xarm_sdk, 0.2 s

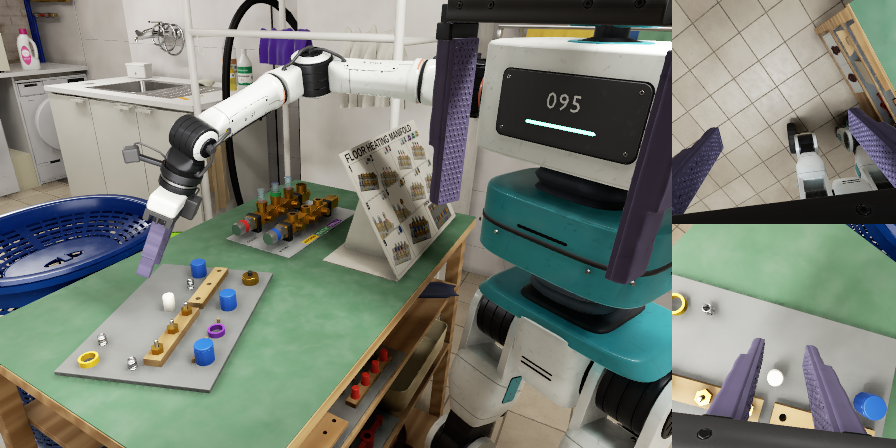R 599 -469 908, 34 -24 -91, -56 -83 1, 40. L 474 183 1207, 0 0 -100, 0 -100 0, 128. Base. Camera 737 354 1328, -51 -76 -41, -83 55 1
right.set_servo_cartesian([599.1, -469.4, 908.0, 179.7, -24.7, -33.8])
right.set_gripper_position(265)
left.set_servo_cartesian([473.7, 182.6, 1207.1, -180.0, -0.1, 0.0])
left.set_gripper_position(850)
base.move(0.0, 0.0, 0.0)

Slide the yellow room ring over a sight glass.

right.set_servo_cartesian([640.2, -438.8, 900.9, 179.7, -26.3, -28.8])
left.set_servo_cartesian([473.8, 182.6, 1207.2, -180.0, -0.1, 0.0])
base.move(0.0, 0.1, 0.0)
